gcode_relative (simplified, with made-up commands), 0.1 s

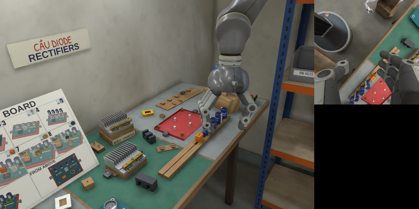R 486 244 180, -6 14 -99, 71 70 5, 74, tips 0 -53 176, 30 45 178, 0 45 178, -30 44 178. Base. Camera 149 807 570, 67 -59 -44, -69 -73 -7

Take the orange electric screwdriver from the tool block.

G91 G1 X3.7 Y-9.4 Z1.1 A1.0 B1.2 C-3.8 S72.4
M100 (thumb) 0.0 -1.0 0.0
M100 (index) 0.0 -1.3 0.0
M100 (middle) 0.0 -1.1 0.0
M100 (ring) 0.0 -1.2 0.0
